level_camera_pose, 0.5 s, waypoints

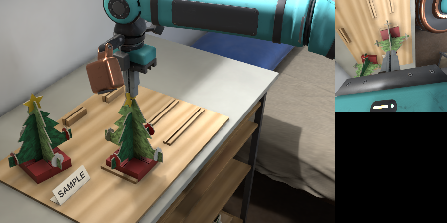R -76 607 953, 1 100 0, 85 -1 -52, 3. Camera 842, 1 57 82, 100 -1 0
R481652488501600500585499448003

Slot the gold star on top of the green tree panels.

R482653490489598481585499448000
